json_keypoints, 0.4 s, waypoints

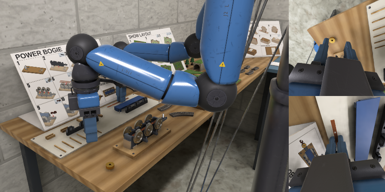R 522 -171 19, 1 4 -100, -96 26 0, 8. L 382 284 118, 0 0 -100, 64 -77 0, 40. Base. Camera 33 772 460, 34 -86 -37, -93 -37 0
{"right": {"points": [520.8, -175.2, 138.4, 535.4, -174.4, 18.5, 508.6, -167.0, 18.5]}, "left": {"points": [381.9, 284.2, 237.8, 400.8, 261.0, 117.8, 362.4, 306.9, 117.8]}, "base": [0.0, 0.0, 0.000]}

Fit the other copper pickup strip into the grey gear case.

{"right": {"points": [515.5, -194.0, 138.1, 534.9, -176.0, 20.2, 507.9, -168.6, 20.2]}, "left": {"points": [381.9, 283.9, 238.0, 400.8, 260.7, 118.0, 362.4, 306.7, 118.0]}, "base": [0.0, 0.1, 0.000]}
